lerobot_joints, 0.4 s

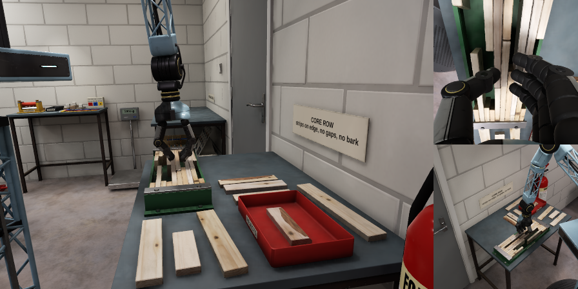R joints -28 50 12 123 -64 11 74, 472 321 98, 5 2 -100, 90 43 5, 17, tips 0 -21 176, 30 19 178, 0 19 178, -30 18 178. Torso joints 709. Camera 855 -524 336, -27 94 -22, 96 27 -3
{"j1.pos": -27.9, "j2.pos": 49.6, "j3.pos": 11.8, "j4.pos": 123.5, "j5.pos": -64.3, "j6.pos": 10.7, "j7.pos": 73.7, "grip.pos": 11, "thumb_x.pos": 0.0, "thumb_y.pos": -21.2, "thumb_z.pos": 175.6, "index_x.pos": 30.3, "index_y.pos": 19.3, "index_z.pos": 178.2, "middle_x.pos": 0.0, "middle_y.pos": 19.0, "middle_z.pos": 178.0, "ring_x.pos": -30.3, "ring_y.pos": 18.4, "ring_z.pos": 178.2, "t1.pos": 709.2}

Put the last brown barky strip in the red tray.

{"j1.pos": -25.7, "j2.pos": 48.2, "j3.pos": 14.3, "j4.pos": 124.0, "j5.pos": -62.7, "j6.pos": 12.6, "j7.pos": 71.6, "grip.pos": 32, "thumb_x.pos": 0.0, "thumb_y.pos": -37.8, "thumb_z.pos": 175.7, "index_x.pos": 30.3, "index_y.pos": 36.2, "index_z.pos": 178.1, "middle_x.pos": 0.0, "middle_y.pos": 35.8, "middle_z.pos": 177.9, "ring_x.pos": -30.3, "ring_y.pos": 36.1, "ring_z.pos": 178.2, "t1.pos": 709.2}
